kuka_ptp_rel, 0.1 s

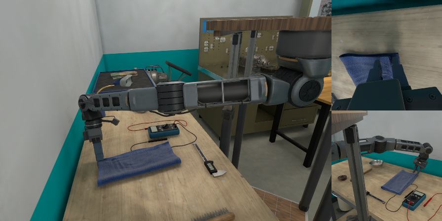R joints 49 89 108 40 90 94 130, 641 -618 35, 21 28 -94, -59 -73 -35, 24. Torso joints 334. Camera 1051 -24 530, -77 -49 -41, -53 85 -3

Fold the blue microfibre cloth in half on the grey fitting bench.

PTP_REL {A1 -1.89, A2 1.40, A3 -1.69, A4 2.86, A5 -1.21, A6 -0.42, A7 -0.80}
GRIP(64.0)
